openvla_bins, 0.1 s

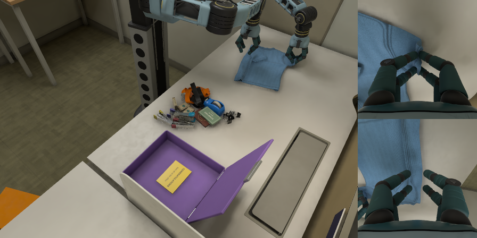R 325 -336 1221, 3 65 76, -89 -32 31, 23, tips 18 -20 131, 19 19 131, -19 19 131, -19 -19 131. L 574 -296 1259, 12 68 72, 89 25 -39, 0, tips 19 9 129, 19 -6 128, -19 -7 129, -19 6 129. Base. Camera 1563, 0 -64 -77

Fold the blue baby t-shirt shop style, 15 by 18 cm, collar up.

132 131 118 127 129 127 54 128 128 128 128 128 128 128 128 128 128 128 128 128 128 128 127 129 127 0 128 128 128 128 128 128 128 128 128 128 128 128 128 128 128
